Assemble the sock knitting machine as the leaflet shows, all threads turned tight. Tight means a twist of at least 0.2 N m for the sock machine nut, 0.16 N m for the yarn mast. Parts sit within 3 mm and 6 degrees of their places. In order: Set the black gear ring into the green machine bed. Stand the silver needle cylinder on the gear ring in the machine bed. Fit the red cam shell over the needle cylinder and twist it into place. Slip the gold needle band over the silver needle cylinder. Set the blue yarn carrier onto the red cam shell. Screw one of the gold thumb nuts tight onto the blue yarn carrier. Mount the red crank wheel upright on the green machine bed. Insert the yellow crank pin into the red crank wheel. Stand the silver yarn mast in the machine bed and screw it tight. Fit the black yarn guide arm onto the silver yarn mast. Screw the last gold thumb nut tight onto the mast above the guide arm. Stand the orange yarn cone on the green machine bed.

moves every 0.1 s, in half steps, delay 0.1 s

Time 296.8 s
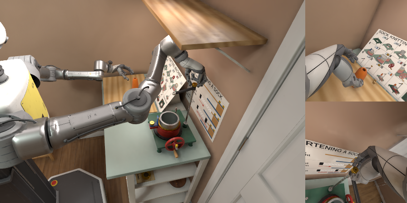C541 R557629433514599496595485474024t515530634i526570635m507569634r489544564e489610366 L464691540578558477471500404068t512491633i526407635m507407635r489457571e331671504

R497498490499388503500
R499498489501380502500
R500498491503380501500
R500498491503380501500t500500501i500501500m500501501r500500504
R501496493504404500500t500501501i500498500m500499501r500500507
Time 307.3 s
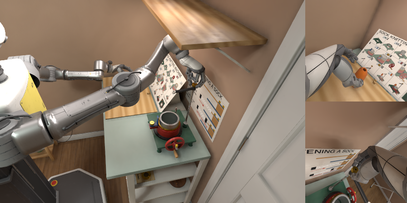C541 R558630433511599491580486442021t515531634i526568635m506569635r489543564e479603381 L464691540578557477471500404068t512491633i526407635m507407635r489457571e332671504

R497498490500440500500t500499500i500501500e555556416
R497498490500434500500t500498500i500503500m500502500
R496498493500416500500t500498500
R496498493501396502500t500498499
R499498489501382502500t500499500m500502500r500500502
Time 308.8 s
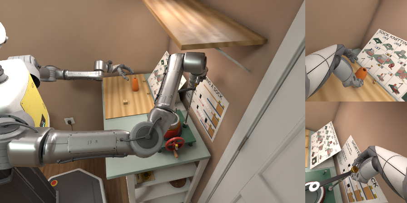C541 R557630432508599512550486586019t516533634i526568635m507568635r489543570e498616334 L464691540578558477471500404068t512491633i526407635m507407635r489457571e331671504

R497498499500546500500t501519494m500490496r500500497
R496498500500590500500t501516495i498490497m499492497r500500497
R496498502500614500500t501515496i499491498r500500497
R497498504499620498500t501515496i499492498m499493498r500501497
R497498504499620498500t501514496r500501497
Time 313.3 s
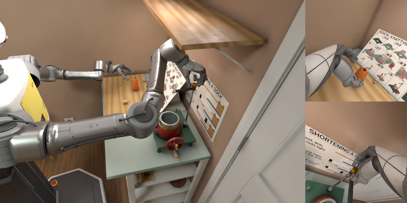C541 R557630432515599500598486515027t515528635i526571635m507571634r489545564e494613352 L464691540578557476471500404068t512491633i526407635m507407635r489457571e331670504

R500498491502380504500t500501500m500501501r500499505
R499496494504382503500t500503500i500499500r500499506
R500494496504418500500t501506500i500496500m500496500
R501496497504462500500i500495500r500500502
R499498498t500505499i499498500m500498500
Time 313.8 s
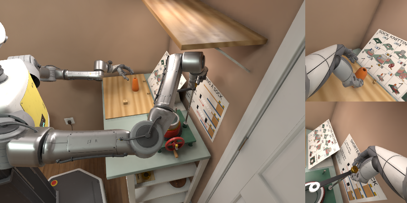C541 R557630431508599511551486585022t515532635i526570635m507570635r489543571e498615333 L464691540578558477471500404068t512491633i526407635m507407635r489457571e331670504

Rt501509498i499497499m500497499r500501497
Rt501514496i499495498m500495498r500500497
Rt501513496r500500497
R498498496500502500500t501513496i499494498m500494498r500500497
R497498499500538500500t501513497r500500497
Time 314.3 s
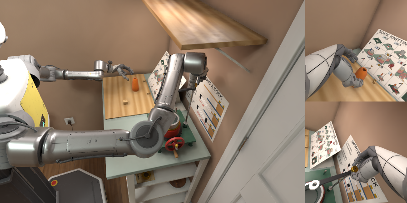C541 R558630431508599512550486586019t516534634i526569635m507568635r489544569e498615333 L464691540578558477471500404068t512491633i526407635m507407635r489457571e331670504

R496498500500584500500t501514496i499493498r500500497
R495498503500612500500t501514496r500501497
R497498504501618497500t501513496r500501497
R497498504499620498500t501512497i499494499r500501497
R499496503499618498500t501512497i499495499m499496498r500501497e461466634
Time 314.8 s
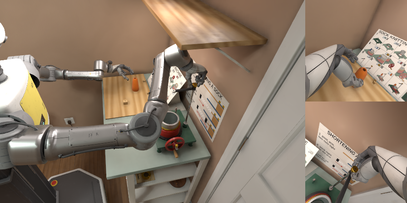C541 R557630432513599504596487526019t516533634i526568635m507567635r489545563e497615342 L464691540578558477471500404068t512491633i526407635m507407635r489457571e331670504

R499496503499604498500t501512497i499496499
R501498502496584497500t501511497i499497499m500497499r500501498
R499498498496570497500t500510498i499499500r500501499e437456616
R498498496497560499500t500507498m500497499e425448613
R499496494499538498500t500502499i501500500m499498499r500500501
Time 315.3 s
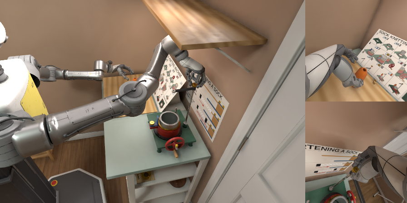C541 R558630433511599493588487455019t516533634i525566635m507569636r489546560e485607372 L464691540578557477471500404068t512491633i526407635m507407635r489457571e331670504

R497496495499510498500t500499500m499500500r500499501
R496498493499476498500i500501500
R497498490502452499500t500499500m500500499
R496498488502440499500t500499500i500502500m500501499
R495498491500428500500t500497500i500503500m500503500
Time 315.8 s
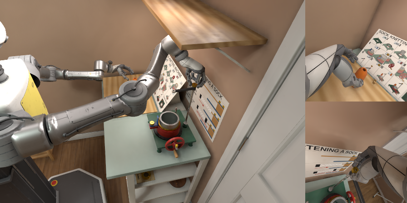C541 R558630432513599494590486460023t515530635i526568635m506570635r489545561e486605371 L464691540578558477471500404068t512491633i526407635m507407635r489457571e331670504

R494500494501412502500m500502500
R496498493501402502500
R498498492501402502500t501503499m501499500r500498510
R498496492503430501500t501506499i500497500m501496500
R498496496503468501500t501506500
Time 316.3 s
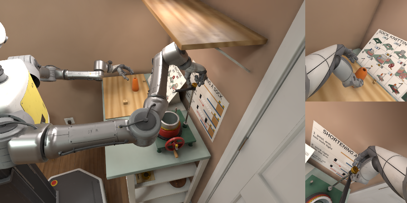C541 R557630432514599502595486527027t515528634i526571635m506572635r489544563e497612343 L464691540578557477471500404068t512491633i526407635m507407635r489457571e331670504

R497498499t500501500i499500500m499500500
Rt500505498i499498499m499499499r500500499
Rt501511496i499496498m500497498r500500497
Rt501514496i500495498m500495498
Rt501514496i499494498m500495498r500500497
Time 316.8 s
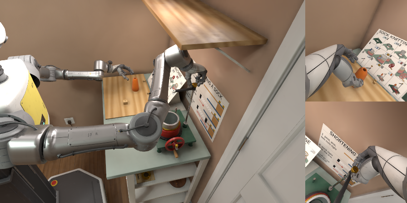C541 R557630432513599505591486540020t516533633i525569634m507569634r489543569e497613339 L464691540578557477471500404068t512491633i526407635m507407635r489457571e331670504

Rt502525491i498489497m499490496r500500497
R499496498500502500500t504535485i498484494m499485493r500500497
R499496498500518500500t504535485r500501497
R499496498500538500500t504535484i498483494m500485493r500501497
R499496498499550498500t504535484r500501497
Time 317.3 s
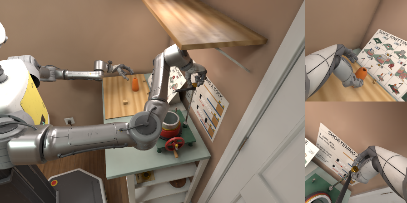C541 R557630432513599504594486533017t516534633i526567634m506567634r489544564e497613341 L464691540578558477471500404068t512491633i526407635m507407635r489457571e331670504

R500496500501554497500t503534485i496484495r500501497
R499496498501540497500t503532486i496486495m499486494
Rt503531487i497487495m499487494r500501499
Rt503529489i498488496m500487495r500502499
Rt502527490m500488495
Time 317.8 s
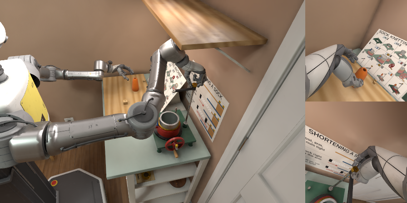C541 R557630432514599500599486504017t516534633i526567635m506568634r489545561e495612351 L464691540578557477471500404068t512491633i526407635m507407635r489457571e331670504

R500496496500502500500t502526490i497489496m500489495
R501498497500508500500t502525491i497490496m499489495
R499498498500512500500t502524491
R498496496500512500500t502524491
Rt502526490
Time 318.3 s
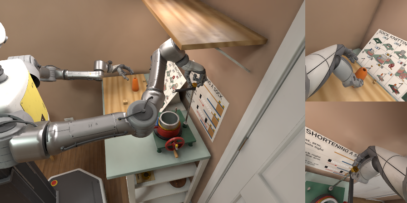C541 R557630432514599499599486499018t516534634i525567634m506568634r489547560e494612352 L464691540578557477471500404068t512491633i526407635m507407635r489457571e331670504

Rt502528489i498488496m500488494
Rt503528489m500487494
Rt503530488i498487496m499486494
Rt504534485i497484495m499484493
Rt504537484i497482494m499482492
R501498497501510497500t504537484
R501498497501518497500t504537484i497482493
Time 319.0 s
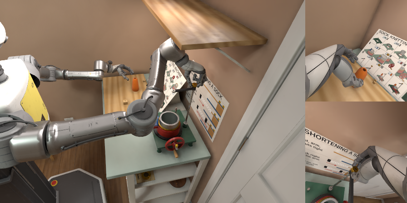C541 R557630432514599499599486497017t516534634i526567635m507567634r489547560e494611353 L464691540578557477471500404068t512491633i526407635m507407635r489457571e331670504

R499498498500516500500t504537483
Rt504537483
Rt504537483
Rt504537483
Rt503532487i497486495m499485494
Rt501514496i498494498m500494498
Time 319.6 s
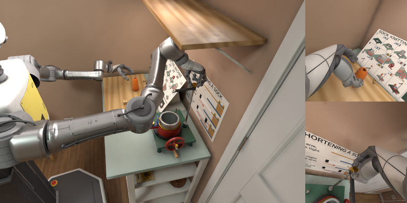C541 R557630432514599498598486489017t516534634i527566635m507567635r489547560e493611356 L464691540578558477471500404068t512491633i526407635m507407635r489457571e331670504

Rt500499500i500501500m500500499
Rm500501500
Ri500501500
Rt500501500i500501500m500501500
Rt500499500i500502500m500502500
Rt499495500i500506500m500507500r500499502
Rt499491499i499509500m500510500r500497506
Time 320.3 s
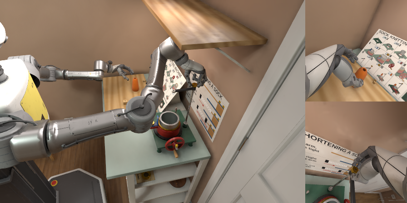C541 R557630432514599498598486489024t515530634i527569635m507570635r489547560e493611356 L464691540578557477471500404068t512491633i526407635m507407635r489457571e331670504

Ri499508500m500508500r500497507
Rt499496500i499505500m500503500r500498507
Rr500499505
Rr500500504
Rt500501500
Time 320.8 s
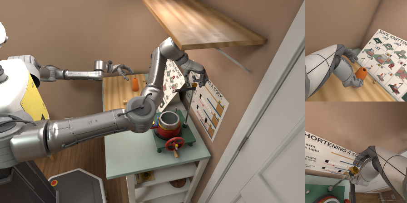C541 R557630432514599498598486489041t514522634i526578635m507579635r489543569e493611356 L464691540578557477471500404068t512491633i526407635m507407635r489457571e331670504

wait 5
R497500495
hold
hold
hold
R498498496500488500500t500502500i500498500m500498500
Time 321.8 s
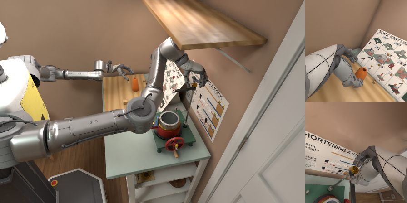C541 R557630432514599498598486489040t514523634i526578635m507578635r489544571e493611356 L464691540578558477471500404068t512491633i526407635m507407635r489457571e331670504

R498498496500478500500t501506500i500495500m500494500
R499498494500480500500t501509500i500491500m500491500
Rt502511500i500490500m500490500
Rt502510500i500489500m500489500
R499498498502504499500t501503500i500495500m500495500
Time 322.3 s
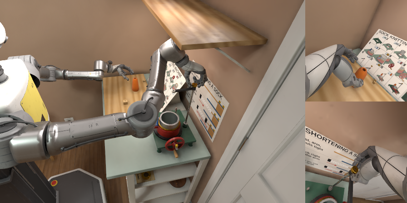C541 R557630432514599499599486500023t515531634i526570635m507570635r489544571e494612352 L464691540578558477471500404068t512491633i526407635m507407635r489457571e331670504

R499498498502522499500t500506498i499497499m500498499
R497500499500542500500t502521492i498491496m499492495r500500497
R498498501500552500500t504535485i497485494m499486492
R498496501500552500500t504537483i497482493m499484492r500500497
R499496498499534498500t504538483i497481493m499483492r500500497
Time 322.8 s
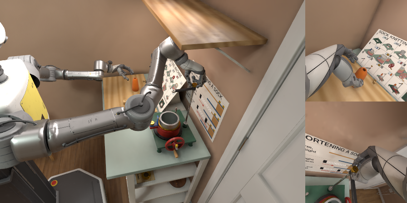C541 R557630432513599496596486477018t516533634i526567635m506566635r489544569e491611361 L464691540578558477471500404068t512491633i526407635m507407635r489457571e331670504

Rt504536484m499481491r500500497
Rt504536484i496483493r500500497
R499498494500502500500t504536484r500501497
Rt504536483r500501497
Rt504536483r500501497
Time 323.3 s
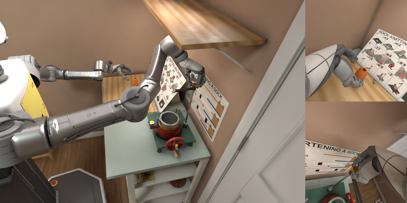C541 R557630432513599494592486463016t516534634i526566635m506567635r489544565e488609367 L464691540578558477471500404068t512491633i526407635m507407635r489457571e331670504

Rt504536484r500501497
Rt504536484
Rt504536484r500501499
R499496494t504536484
Rt504536484
Rt504536484i496482493
Rt503536484
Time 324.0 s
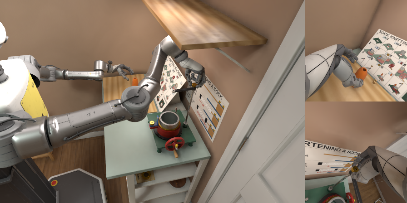C541 R557630432512599494592486463017t516534634i526566635m506567635r489546561e488609367 L464691540578557477471500404068t512491633i526407635m507407635r489457571e331670504

Rt503536484
R499498494502510499500t503536484
R500498496502522499500t503536484
R500498496499524498500t503536484
R500498496499516498500t503536484m500482491
Rt503537484
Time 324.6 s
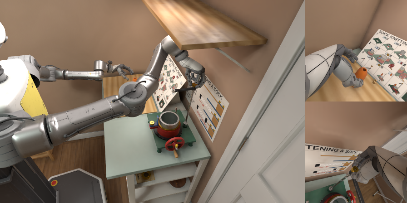C541 R557630432512599493587486453017t516534634i525566635m506566635r489546561e485607372 L464691540578557477471500404068t512491633i526407635m507407635r489457571e331670504

Rt503536484
R499498494t503537484
Rt501520494i499491497m500491496
Rt500501500i500500501m499500500
Rt500499500i500501500m500501500
hold
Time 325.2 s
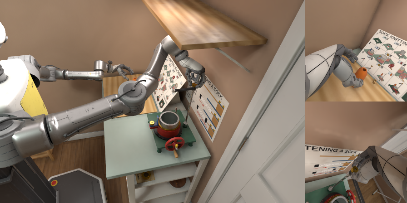C541 R558630432512599493587486452019t515532634i526566635m506567635r489546561e485607373 L464691540578557477471500404068t512491633i526407635m507407635r489457571e331670504

Rt500501499i499501499m500501500
Rt500501499i500501500m500502500
Rt500497499i500505500m500505500
Rt499494500i500508500m500508500r500498505
Rt499493500m501507500r500497507
Rt499497500r500497507
